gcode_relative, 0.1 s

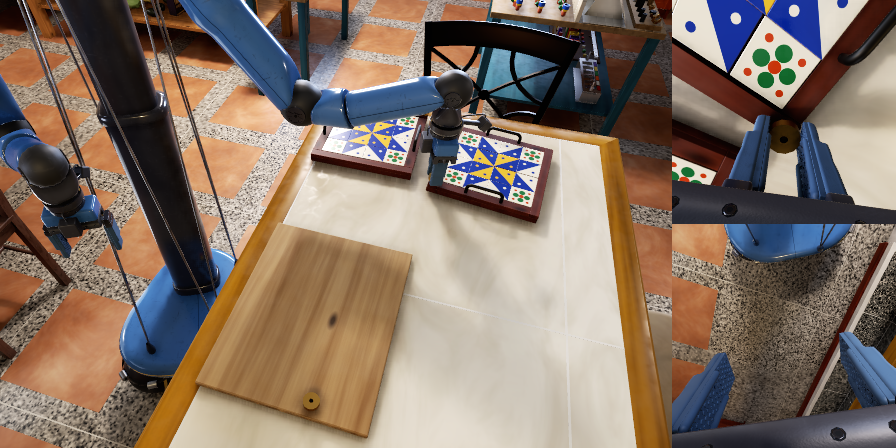R 312 -68 1022, 0 0 -100, 0 100 0, 94. L 296 699 1067, 0 0 -100, 98 -19 0, 26. Base. Camera 1035 302 1793, -65 14 -74, 21 98 1

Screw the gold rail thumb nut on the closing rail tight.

T2 G91 G1 X0.0 Y0.0 Z0.0 A0.1 B0.0 C-0.3 S36.2
